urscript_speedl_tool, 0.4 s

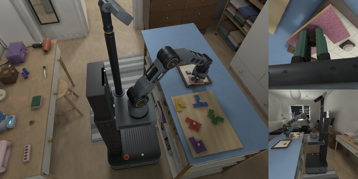R 433 987 803, 0 100 -2, -85 1 52, 13. Base. Camera 1070, -3 81 59, 100 3 0

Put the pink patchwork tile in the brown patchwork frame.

speedl(in_tool([-0.064, 0.049, 0.057, 0.00, -0.02, -0.45]), a=5)
rq_move(255)
set_base([0.000, 0.000, 0.000])
